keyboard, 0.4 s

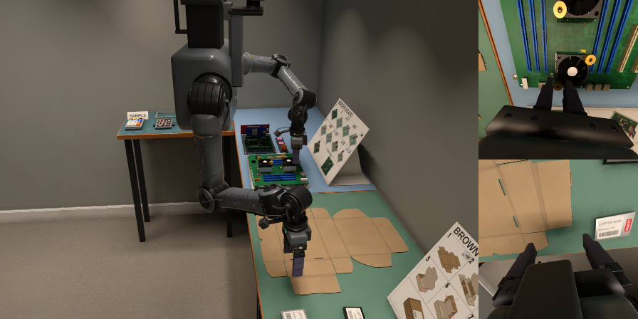R 148 798 930, 0 100 0, 13 0 -99, 94. L 244 811 1624, 0 100 0, 10 0 100, 23. Base. Camera 897, -1 45 90, 100 1 0

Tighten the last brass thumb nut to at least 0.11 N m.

L> f1 x14
